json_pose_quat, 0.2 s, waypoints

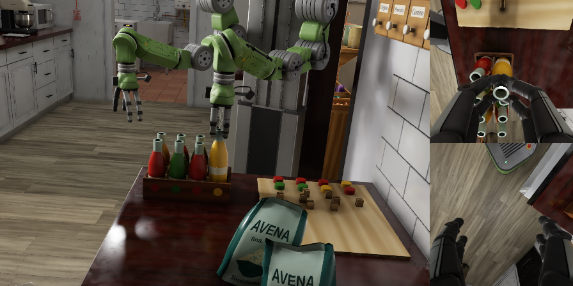R 414 -352 165, 1 0 -100, 49 87 0, 126, tips 18 -74 147, 18 74 147, -18 74 147, -18 -74 147. L 534 86 209, 3 -1 -100, 90 44 2, 0, tips 19 3 144, 18 -6 144, -18 -5 146, -18 4 145. Base. Camera 1609 632 604, -84 -43 -33, -48 88 6
{"right": {"position": [0.414, -0.352, 0.165], "rotation": [0.003, 0.254, 0.967, 0.001], "gripper": 0.126, "thumb": [0.018, -0.074, 0.147], "index": [0.018, 0.074, 0.147], "middle": [-0.018, 0.074, 0.147], "ring": [-0.018, -0.074, 0.147]}, "left": {"position": [0.534, 0.086, 0.209], "rotation": [0.015, 0.529, 0.848, 0.002], "gripper": 0.000, "thumb": [0.019, 0.003, 0.144], "index": [0.018, -0.006, 0.144], "middle": [-0.018, -0.005, 0.146], "ring": [-0.018, 0.004, 0.145]}, "base": [0.000, 0.000, 0.000]}

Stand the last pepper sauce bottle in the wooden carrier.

{"right": {"position": [0.419, -0.351, 0.163], "rotation": [0.001, 0.254, 0.967, -0.001]}, "left": {"position": [0.534, 0.090, 0.207], "rotation": [0.009, 0.529, 0.848, 0.001], "thumb": [0.019, -0.023, 0.126], "index": [0.018, 0.034, 0.113], "middle": [-0.018, 0.038, 0.110], "ring": [-0.018, -0.038, 0.110]}}
